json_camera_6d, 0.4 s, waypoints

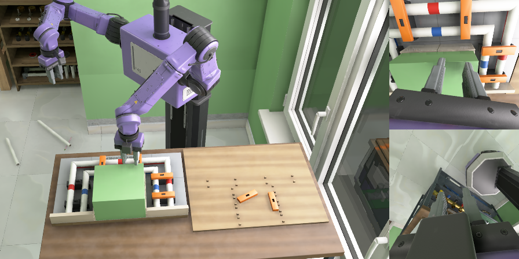R -578 -215 1850, -4 72 70, 59 -55 60, 31. L -231 110 1602, -5 72 69, 99 12 -5, 33. Base. Camera 1349, 4 -72 -69
{"right": {"position": [-0.578, -0.215, 1.850], "rotation": [-0.808, -0.434, 0.398, 0.587, -0.545, 0.598], "gripper": 0.031}, "left": {"position": [-0.231, 0.110, 1.602], "rotation": [0.117, -0.679, 0.724, 0.992, 0.120, -0.048], "gripper": 0.033}, "base": [0.000, 0.000, 0.000]}

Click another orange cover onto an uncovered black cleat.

{"right": {"position": [-0.577, -0.215, 1.851], "rotation": [-0.808, -0.435, 0.397, 0.587, -0.545, 0.599], "gripper": 0.031}, "left": {"position": [-0.063, 0.159, 1.570], "rotation": [0.444, -0.605, 0.661, 0.895, 0.337, -0.292], "gripper": 0.033}, "base": [0.000, 0.000, 0.000]}
